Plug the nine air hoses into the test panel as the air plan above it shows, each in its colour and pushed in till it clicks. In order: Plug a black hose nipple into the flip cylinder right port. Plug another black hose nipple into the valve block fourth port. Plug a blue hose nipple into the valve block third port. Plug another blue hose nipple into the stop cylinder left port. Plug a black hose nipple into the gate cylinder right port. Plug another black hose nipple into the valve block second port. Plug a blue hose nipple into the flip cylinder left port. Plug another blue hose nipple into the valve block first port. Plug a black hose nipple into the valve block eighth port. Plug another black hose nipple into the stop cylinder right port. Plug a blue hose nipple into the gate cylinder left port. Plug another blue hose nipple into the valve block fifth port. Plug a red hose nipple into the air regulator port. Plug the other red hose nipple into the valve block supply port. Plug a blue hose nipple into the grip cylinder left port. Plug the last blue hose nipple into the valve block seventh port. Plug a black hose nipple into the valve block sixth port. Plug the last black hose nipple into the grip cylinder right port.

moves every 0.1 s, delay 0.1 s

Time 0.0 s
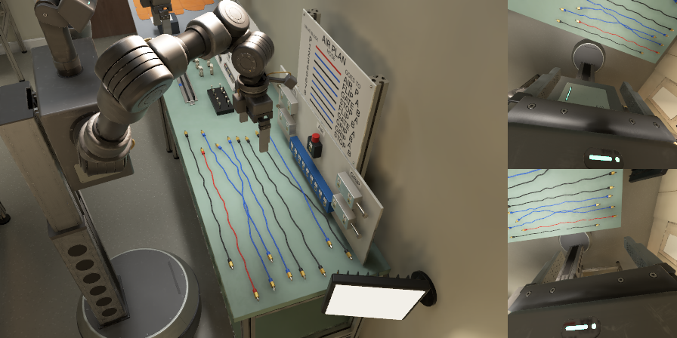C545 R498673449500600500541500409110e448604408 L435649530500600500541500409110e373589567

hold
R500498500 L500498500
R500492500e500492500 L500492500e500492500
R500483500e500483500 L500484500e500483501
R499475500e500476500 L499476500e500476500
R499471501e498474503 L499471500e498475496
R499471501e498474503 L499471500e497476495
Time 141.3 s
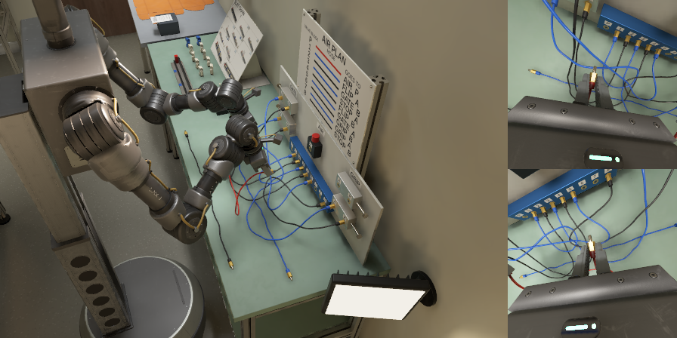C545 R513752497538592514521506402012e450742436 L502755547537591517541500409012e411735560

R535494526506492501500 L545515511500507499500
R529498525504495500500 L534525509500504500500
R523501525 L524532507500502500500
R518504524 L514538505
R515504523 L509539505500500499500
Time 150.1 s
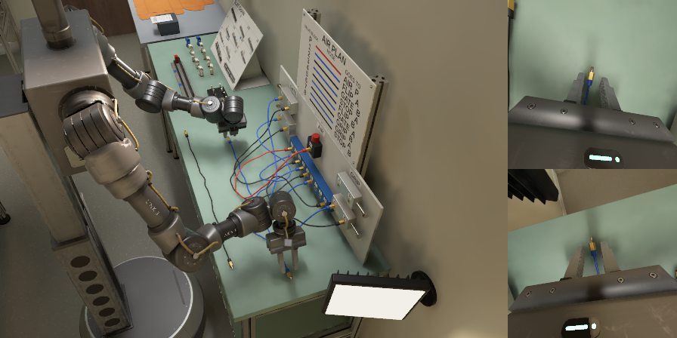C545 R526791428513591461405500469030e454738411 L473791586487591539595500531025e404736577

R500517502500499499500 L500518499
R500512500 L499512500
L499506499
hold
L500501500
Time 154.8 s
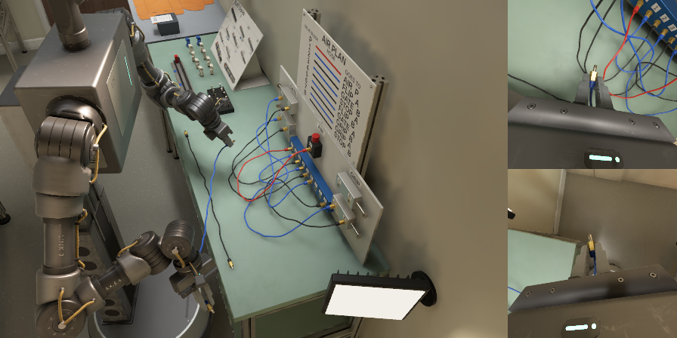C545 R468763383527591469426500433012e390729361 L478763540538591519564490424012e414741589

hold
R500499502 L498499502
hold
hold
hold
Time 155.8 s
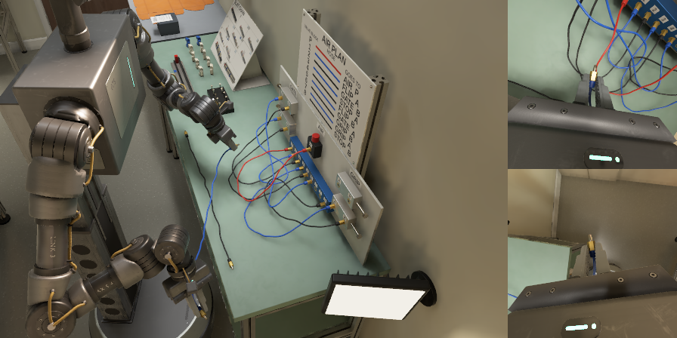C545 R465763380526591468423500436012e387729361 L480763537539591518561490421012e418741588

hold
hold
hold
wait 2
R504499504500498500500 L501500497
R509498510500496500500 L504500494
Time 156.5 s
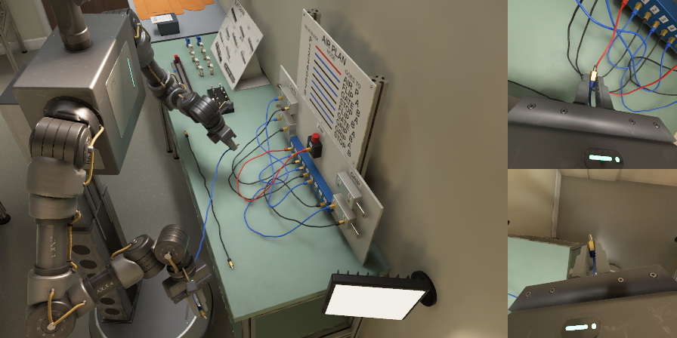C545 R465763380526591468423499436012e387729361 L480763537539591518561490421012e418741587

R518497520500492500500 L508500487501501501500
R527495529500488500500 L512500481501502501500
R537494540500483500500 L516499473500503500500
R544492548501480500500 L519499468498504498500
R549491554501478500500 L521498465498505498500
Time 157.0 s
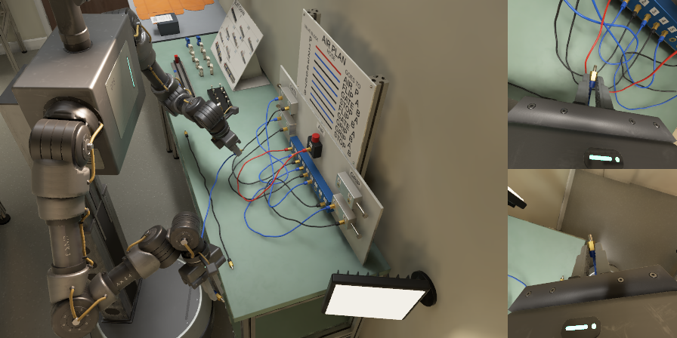C545 R477761393532591473437499423012e397733366 L485763528539591518559491420012e424742581

R551490556501477500500 L521498463499505499500
R550490556500477500500 L521498464500504501500
R550490556500476500500 L521498463501503501500
R550490557500476500500 L521498463502503501500
R549491556501477500500 L521498464502503501500
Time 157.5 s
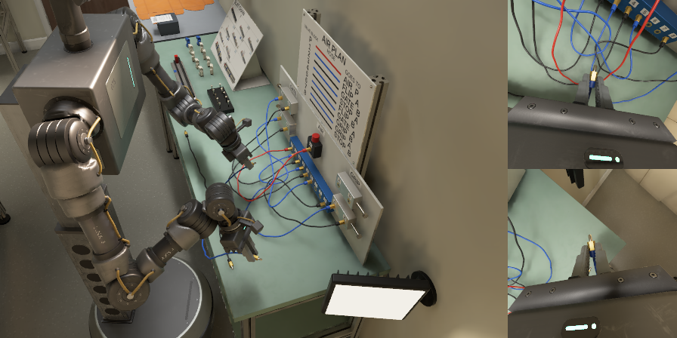C545 R501757420539591487471499404012e421741387 L496762511540590515553490416012e435742566

R549491556500477500500 L521498466502503502500
R548490555500478500500 L523499467502502503500
R546489552499480499500 L529502472500503501500
R544488549498481499500 L538507475496505499500
R540488544496484499500 L546512483490508496500
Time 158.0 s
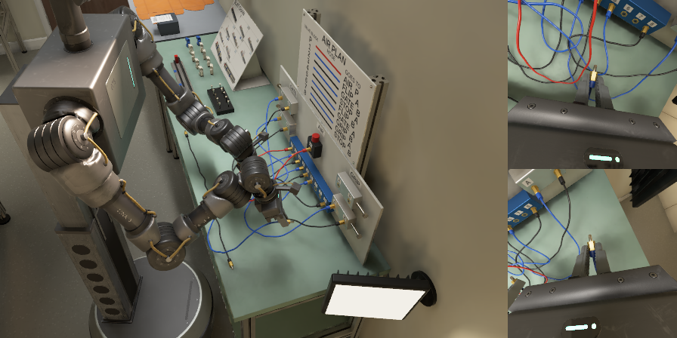C545 R524752447541591501507498400012e440740415 L508762495538591516549494413012e446738549

R537487541495486499500 L552516487485509494500
R534487537495488499500 L555518493482510492500
R532487534495489498500 L555519494482510491500
R527492527496492499500 L548521497486508492500
R522497519497495499500 L538523500490505494500
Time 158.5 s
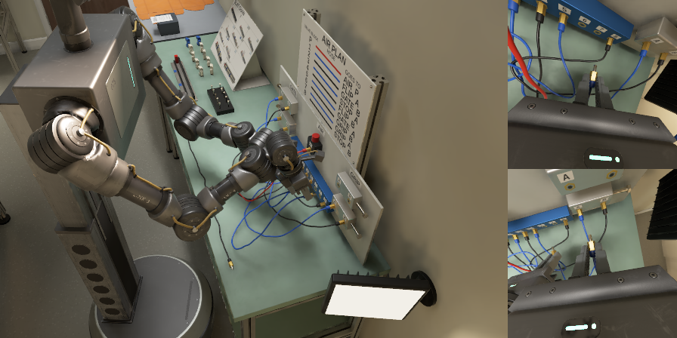C545 R541746466542591502529489405012e455730431 L534771490547587487534469411012e445738541

R518502511 L527523503495503496500
R514504506 L519522505
R512503504 L512518505
R511502503 L508513504
R511500502 L505509503
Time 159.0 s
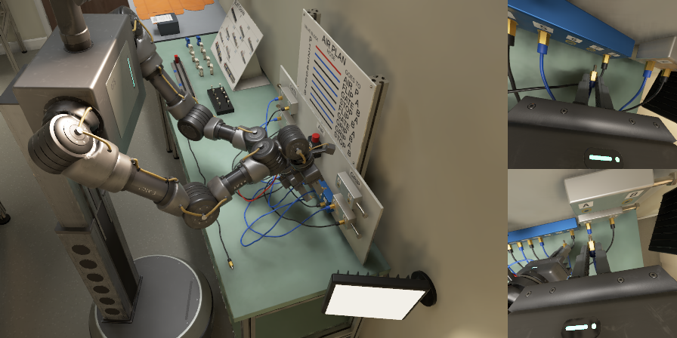C545 R549746471542591502531487406012e461724436 L545781491550584480529462412012e448735539

R509500502 L504506502
L502503501
hold
R500499500
hold
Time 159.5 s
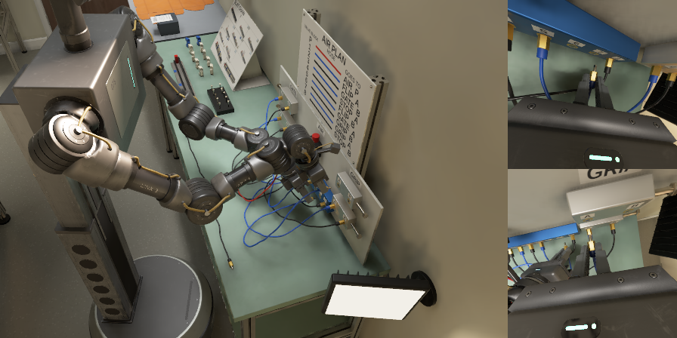C545 R552747472542591502531487406012e463722438 L546783492550584480529462412012e450735539

hold
hold
R503499500 L502502502
R507498501500499500500 L505503504
R511497501 L508503506500499501500
R512497502 L509502506
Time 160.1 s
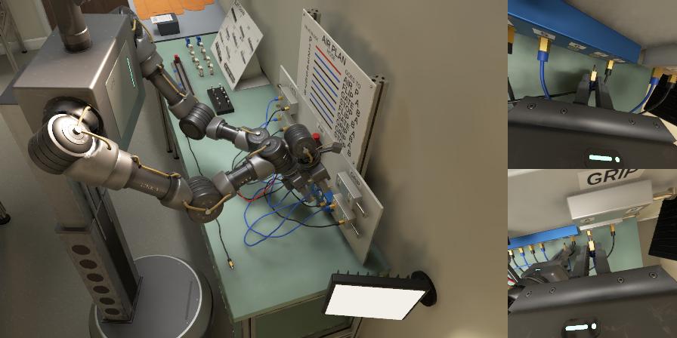C545 R554746472542591502532487406012e464721439 L547784493550584480529462412012e450734539

R510498502 L509501505
R509499502 L508500504
R508500502500500499500 L508499503
R508500503 L508500503500500499500
R508499503 L510500503
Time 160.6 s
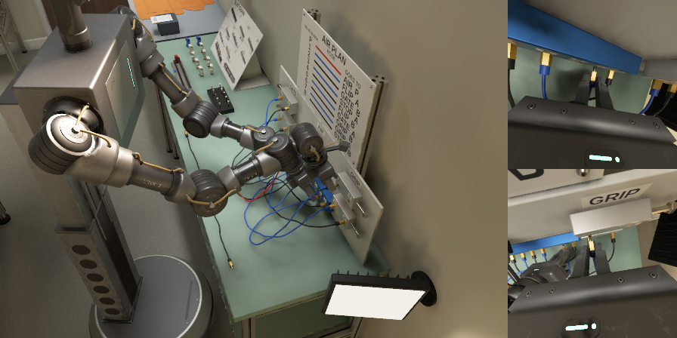C545 R558746473542591502532487406012e467717441 L551785495549585481530462412012e453732538

R508500502 L510499504
R507500502501500498500 L509499503500499499500
R506500501
hold
hold
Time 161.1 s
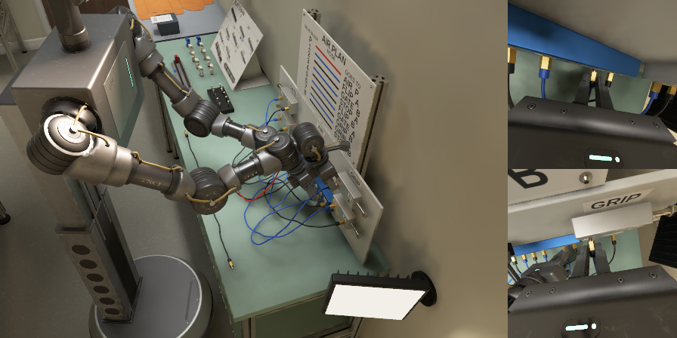C545 R559746473543590503532488406012e467715442 L551785495549585481530463412012e455731538

R508499502 L509499503
R511499503 L511499504e506496505
R512500504 L513499505
R513500504 L514500505
R513500504 L514500505
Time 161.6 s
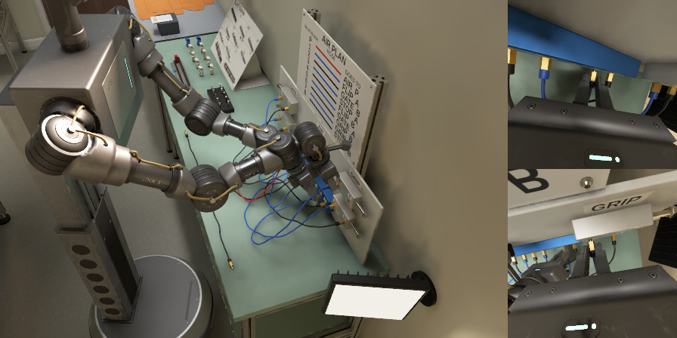C545 R560746473542591502532488406012e469714443 L552785495548585480530463412012e456730539

hold
L513500505500498497500
hold
hold
R503500501500500499500 L503500501500500499500
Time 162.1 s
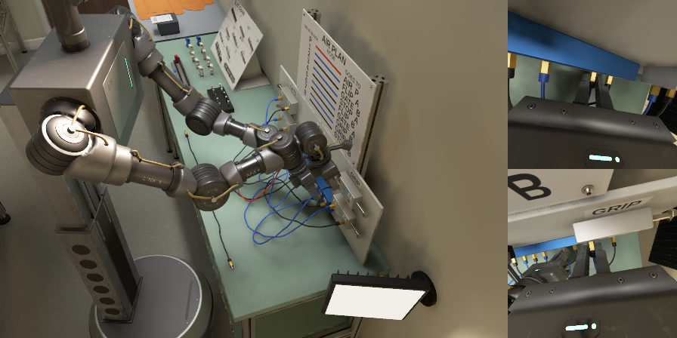C545 R561745474542591502532487406012e469713443 L553784496549585481531462412012e457730539

R498500499500500500500 L498500498500501500500
R497500499 L497500498
hold
L497500499
R498500499 L497500498
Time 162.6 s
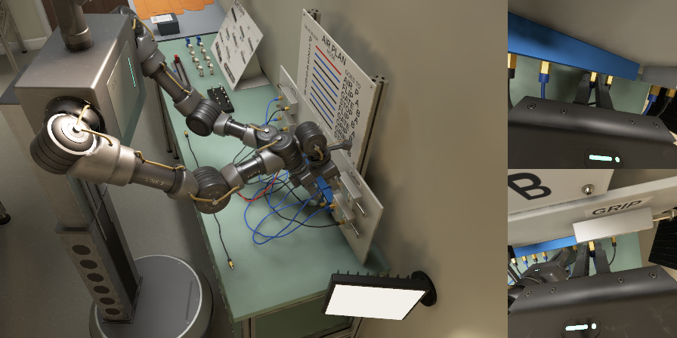C545 R561745474542591502532487406012e468715442 L553784496550585481530462412012e456731539

hold
hold
R499500499500500500510 L499500499500500501510
R500499500 L499499500
R497494500 L497495500
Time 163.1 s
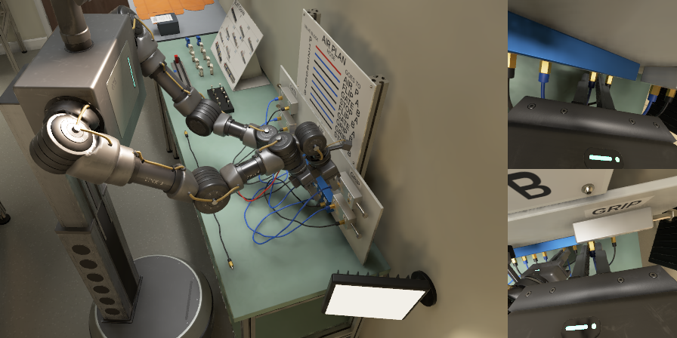C545 R560746474543590502532487406016e468715442 L553785496549585481530463412021e456731539

R493488498 L493489499
R486483494 L485482497
R478482487501501500500 L475475494501500500500
R467489474503503501500 L459472492504500501500
R458498462504506501500 L446472490507500502500
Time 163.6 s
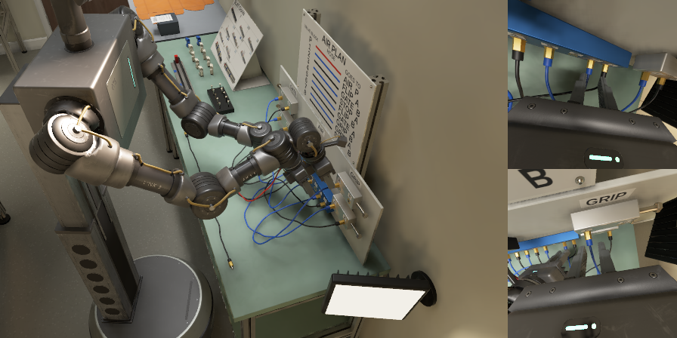C545 R554739470543590503531488406022e466718439 L546777494549585481530463412022e451734540

R453505454504509499500 L437472491508499503500
R452507453504512496500 L434472494508499503500
R453510457503513496500e457534463 L433475504508496503500
R455511465503514497508e459527468 L435479515507492504508
R459514475504515501500e467520474 L439488531506487504500e484507531
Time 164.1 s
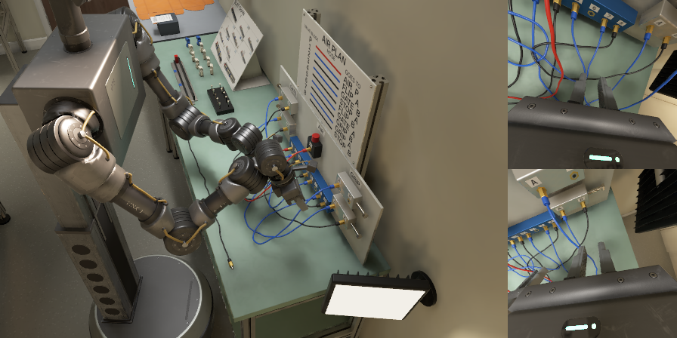C545 R533742449547588501515494401022e450734423 L516764492546589494535476409022e440741546

R462516485504515503500e475513478 L444496543504484505500e480508536
R467517493503514505500e482509482 L450504553503481504500e477507541
R471517497502514505500e487505484 L454506556502480504500e475504544
R473516499502515504500e490502481 L456508557500481502500
R473517499501517502500 L456508557498482501500
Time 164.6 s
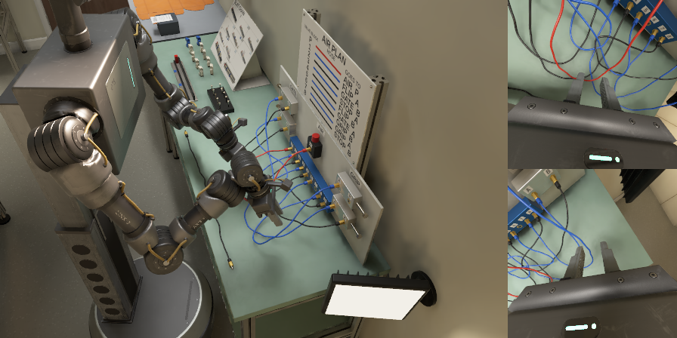C545 R516749444542591495491499400030e438741412 L490763514540591510560483422030e430744564

R473516498501517501500 L455507557497482500500
R473516498500517500500 L455506557497481501500
R473516499501517499500 L455507557498481502500
R473516499502516498500 L455508557500480503500
R474516499503516498500 L458507557502479505500
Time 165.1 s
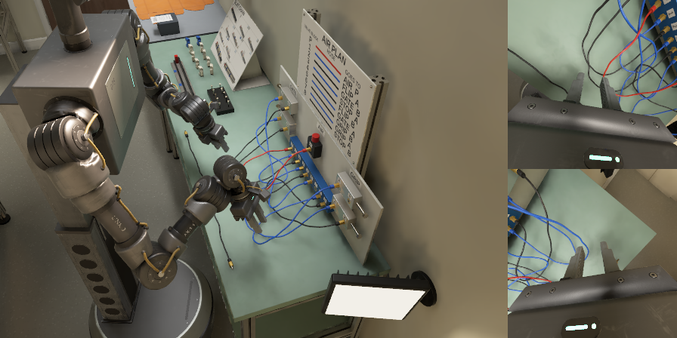C545 R503757443539591485463500407030e435740400 L468766540535592517580480444030e410741589

R473516500503515498500 L460506558504478506500
R473516500504515498500 L462506560506478507500
R473516499504515499500 L462507562507478507500
R474516500505516499500 L459507562507477507500e470470535
R475516500504516499500 L454507560507477507500
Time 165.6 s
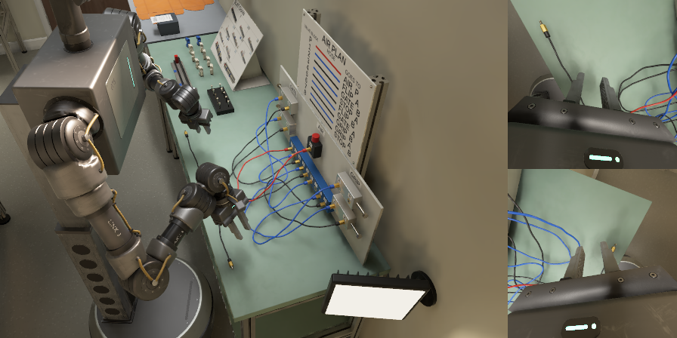C545 R490765442538590480440507420030e430739392 L449769569516593533597492475030e392731607

R477521498503517500500 L452512550505477506500
R481526495502519502500 L453518539502477504500
R487532493501521503500 L464525529501478502500
R492534492499522504500 L477529523501479502500
R497534491497521505500 L489532517501480501500
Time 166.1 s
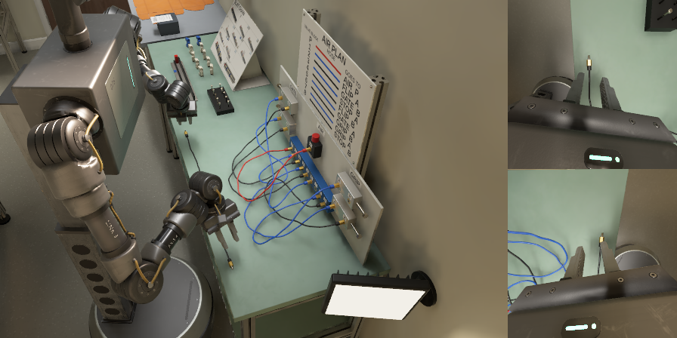C545 R481777441529592473419509443030e427740389 L428777589495592539599500513030e375718618

R501531491496518505500 L495531512501483501500
R502524493496514504500 L498525507501487500500
R501516495497510502500 L498517504500492500500
R499508497 L499508502500496499500
R499503499
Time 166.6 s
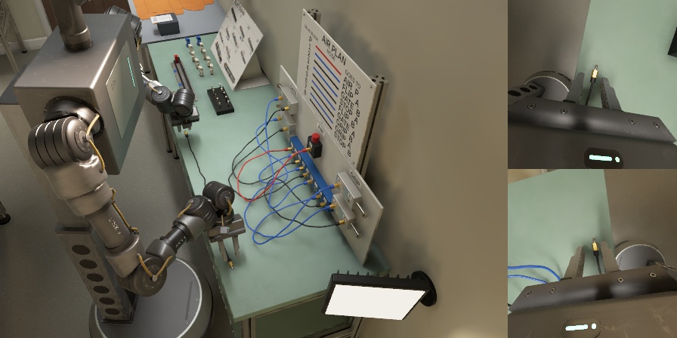C545 R481789437515591462406500465030e428742395 L426789593485592538594501535030e370723610

R500500500500500500500 L500500500
L500500500500500500500
hold
hold
hold
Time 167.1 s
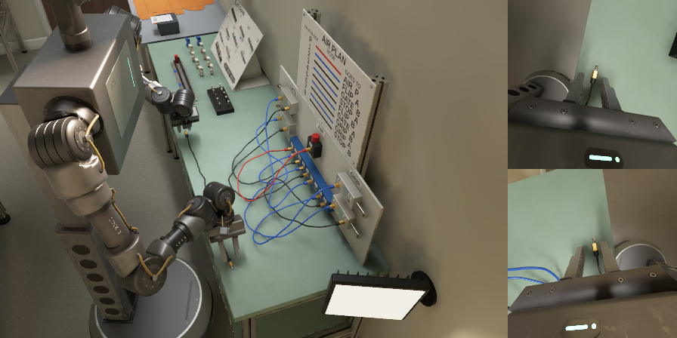C545 R481789437515591462406500465030e428742396 L426789594486592538593500536030e370724610

R499505500500501500495 L501504501500501500495
R498511501500502501500 L503510503
R497518501500503501500 L503516505500502500500
R498520502 L503520504
R498518501 L502517503
R499513501 L501513501
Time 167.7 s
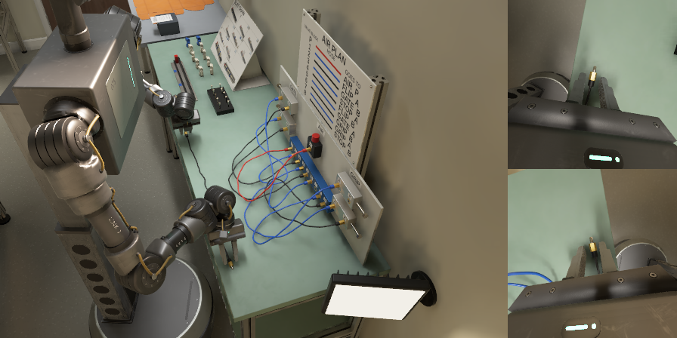C545 R481795437513591461405499468025e427742397 L427795595486591538594500534025e369726607

L500506500501501500500
R500502500
hold
R500501500500500500475 L500501500500500500475
hold
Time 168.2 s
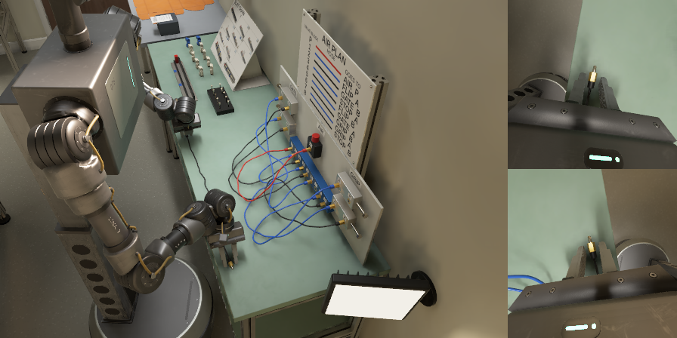C545 R480798438513591461405500468025e426743398 L427798595487591539594500533025e369727606

hold
hold
hold
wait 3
R500495500500499500500 L500495500499501500500
R500487501500497500500 L500486500499503500500
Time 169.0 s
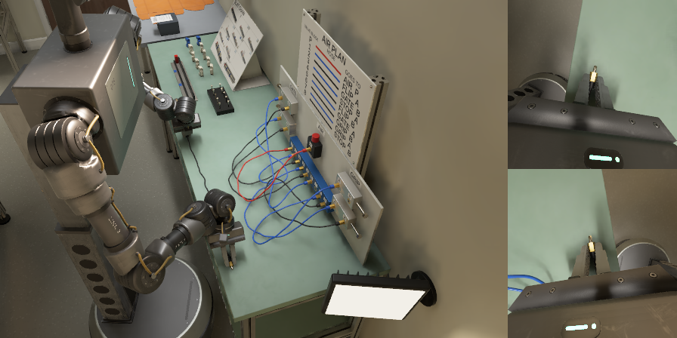C545 R480798438513591461405500468012e426743398 L427798595487591539594500533012e369727606

R501472501501493500500 L502472497500507500500
R502461502501488500500 L506461491501512500500
R508458501500480500500 L516459480500519500500
R514464501499474500500 L525463469500526501500
R519470500499469501500 L531469462500531501500
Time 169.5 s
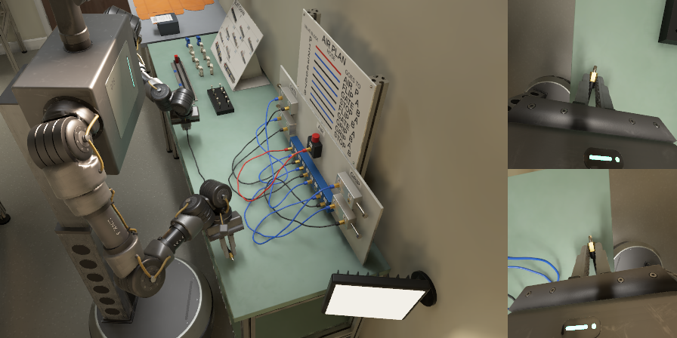C545 R481785439519592465412501453012e427741394 L429785592493591540598500518012e374721615

R521473500500467501500 L535473457499534500500
R521475500500468500500 L537476453498534499500
R521476501500469499500 L539478448497533497500
R522479501500474499500 L542483445496529496500
R524481500500478500500 L545488442495524495500
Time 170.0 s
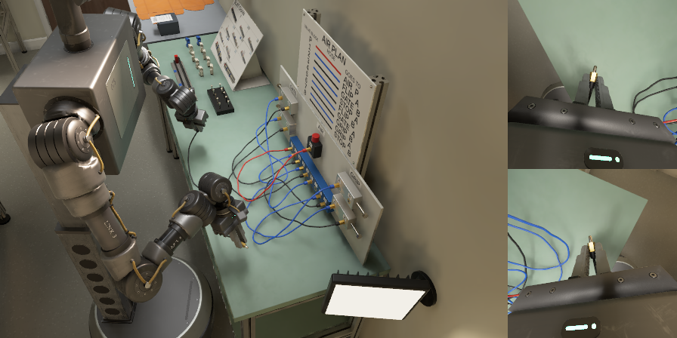C545 R491771439534592479447500415012e425741392 L446772571516592537594498465012e390727612

R524484499500483500500 L547492440495520495500
R524486499499486500500 L546493439495517495500e541524457
R523486499499487499500 L545494439496515496500
R523485499500487499500 L545494439497515496500
R523486499500487500500 L545494440499514497500
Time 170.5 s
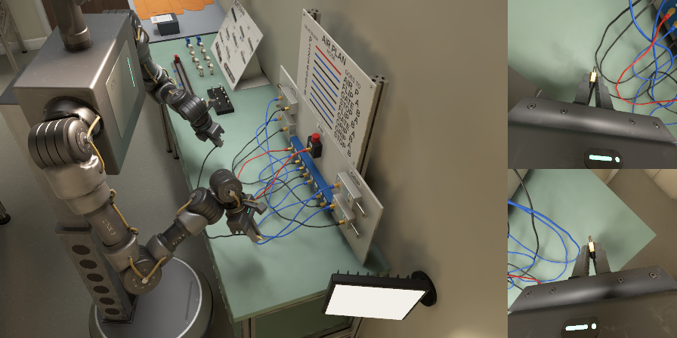C545 R502763439539591489474500404012e425744400 L468767543533592523576489436012e410740593

R523486499500488500500 L544493441500513498500
R523486499499488500500 L544493441501512499500
R523486499499488499500 L544493441502511500500
R524486499499488498500 L543494442504511502500
R526485500498489497500 L543497445506510504500
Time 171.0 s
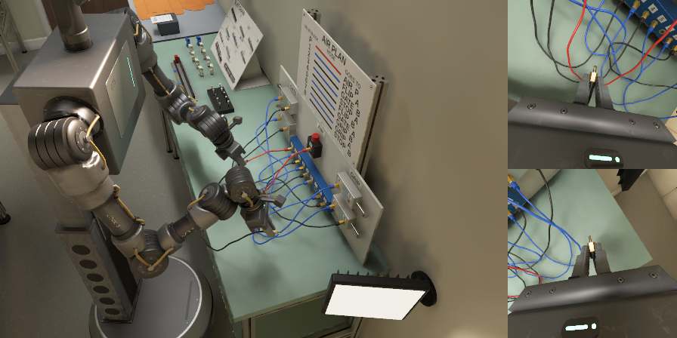C545 R513757439540591497495500400012e429744413 L490764515539591516560488421012e431743567

R532485504498489497500 L546503455508509505500
R538484510498489497500 L551508468510509506500
R544485517499489499500 L554514484509510505500
R548485522499488501500 L555517497507511504500
R549486524501487503500 L553518507506511503500
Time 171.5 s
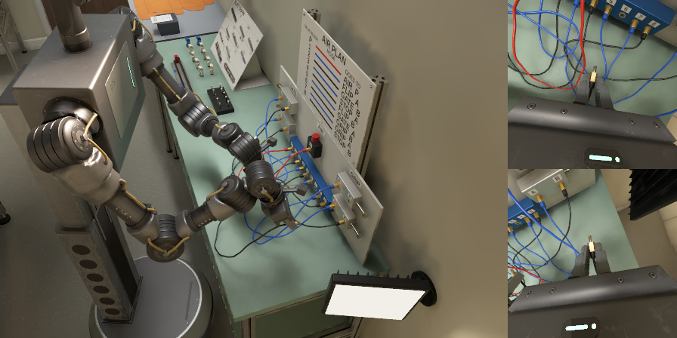C545 R530750442544590503514497401012e441739423 L514766495534591523547504412012e450735543

R547486525502487503500 L551518510505510502500
R539490521502490502500 L544520510504508502500
R530496515501494501500 L535523509503505501500
R521501509 L524524507
R515503505 L516523506
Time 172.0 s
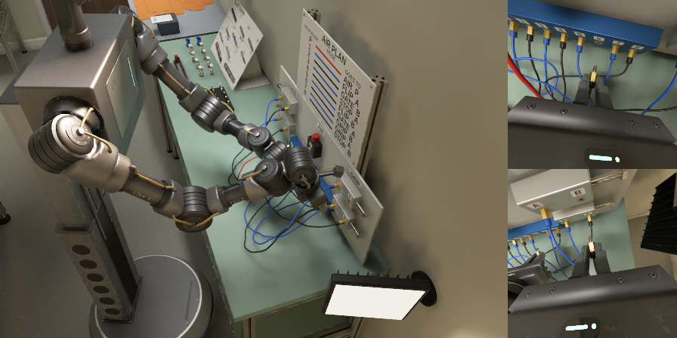C545 R550745452538592512531500405012e459726436 L537775499534591525533514407012e462725538

R512502504 L510519506
R511501504 L507514505
R510500504 L505510504
R508500502 L504507502
R505500501 L502504501
